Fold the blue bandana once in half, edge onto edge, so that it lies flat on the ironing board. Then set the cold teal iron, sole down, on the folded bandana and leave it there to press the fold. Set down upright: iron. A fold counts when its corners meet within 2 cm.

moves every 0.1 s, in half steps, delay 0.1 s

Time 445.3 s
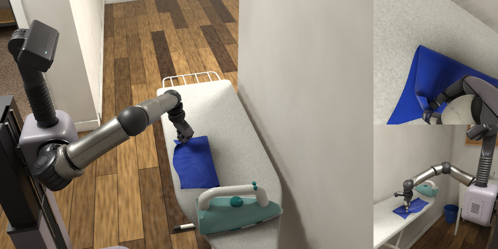C536 R478742557464591519581540458000t513534603i514546604m505538553r492536547e448668491

hold
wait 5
Rt501502499i501496499m500500502r500499502
Rt500493501i500505501m500498504r500498505
Rt500487501i499511501m500499508r500499506
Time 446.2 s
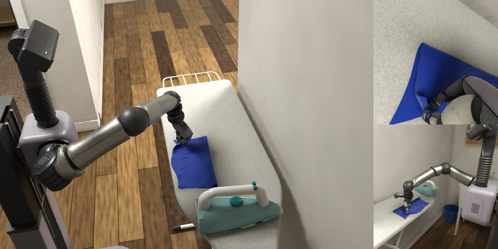C536 R478743558464591519581541458000t513534603i514546604m505538553r492536547e448669492

Rt500486501i499513501m500500505r500500506
Rt500491501i499509501m500500503r500499505
Rm500500502r500499503
hold
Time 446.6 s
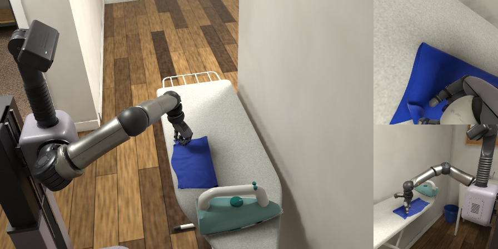C536 R478743558464591519581541458014t513521604i513558605m506537560r492535554e448669492

Rm500500502
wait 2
R502500492
R503500481
R506504479e501490485
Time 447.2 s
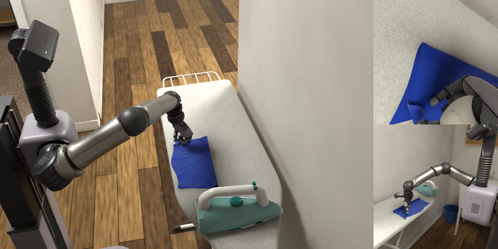C536 R478743557464591519581541458015t513520605i513559606m506536562r492534556e448669492

R506510483
R498512499
R486510515
R473504527
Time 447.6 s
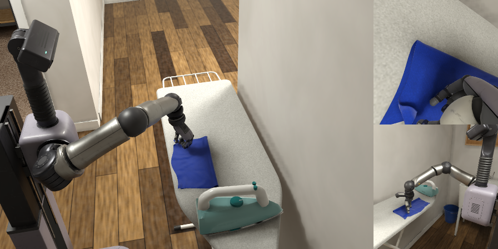C536 R479744555464591519581541458015t513520605i513559606m506536562r492534556e448668490

R468498533
R465494534
R469492531
R472496529
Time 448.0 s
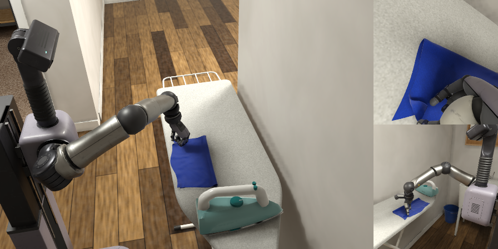C536 R474744559464591519581541458015t513520605i513559606m506536562r492534556e447668494

R477504524
R481512520
R489518513
R495514506
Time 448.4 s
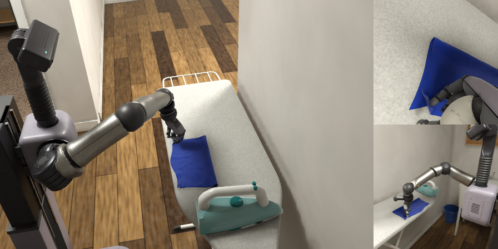C536 R470743564464591519581541458015t513520605i513559606m506536562r492534556e446668497

hold
R497494501
R502474496
R514450485
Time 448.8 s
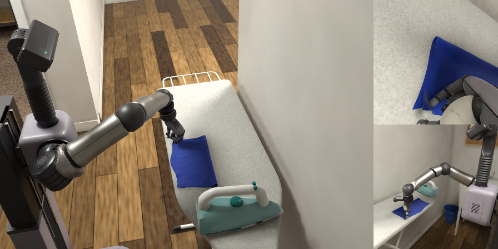C536 R470744564464591519581541457015t513520605i513559606m506536562r492534556e446668498

R527432469
R526444470
R516468481
hold
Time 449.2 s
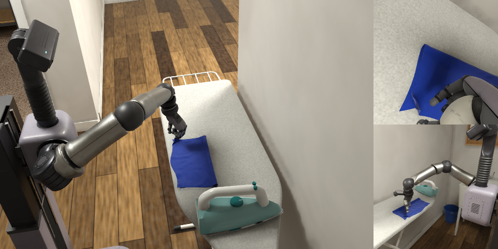C536 R473735561464591519581541458015t513520605i513559606m506536562r492534556e446664493

hold
hold
R496520504
R491540509
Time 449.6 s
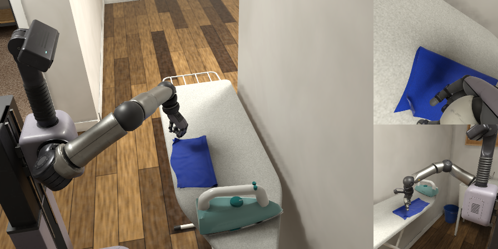C536 R474734560464591519581541458015t513520605i513559606m506536562r492534556e446664492

R486554515
R481554520
R480536523
R476518526
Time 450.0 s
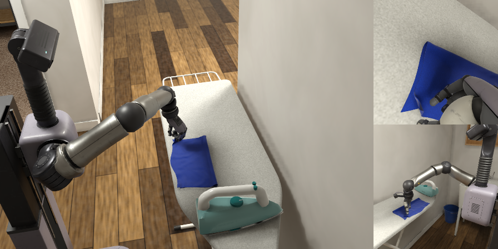C536 R472740562464591519581541458015t513520605i513559606m506536562r492534556e446667495

R476510526
R477510524
R482514518e490502520
R488516510
